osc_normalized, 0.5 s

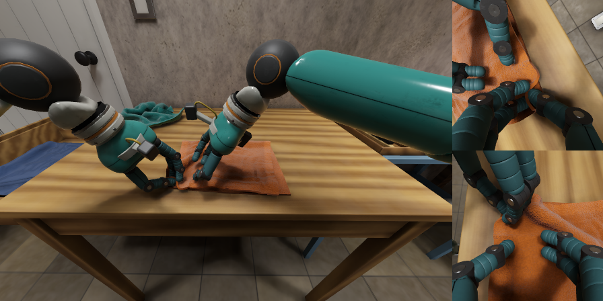R 460 61 836, 12 53 -84, 99 0 14, 32, tips 0 -25 145, 12 24 147, -12 24 147. L 436 117 824, 24 -40 -88, -76 49 -43, 0, tips 0 8 146, 12 -5 147, -12 -3 147. Base. Head 0 34. Camera 196 0 1060, 83 0 -57, 0 -100 0

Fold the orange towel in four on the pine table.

[-0.001, -0.001, -0.008, 0.000, 0.000, 0.000, 0.49, 0.000, 0.000, 0.000, 0.000, 0.000, 0.000, 0.000, 0.000, 0.000, 0.003, -0.001, -0.017, 0.000, 0.000, 0.000, 1.00, 0.000, 0.000, 0.000, 0.000, 0.000, 0.000, 0.000, 0.000, 0.000, 0.000, 0.000, 0.000, 0.000, 0.000]
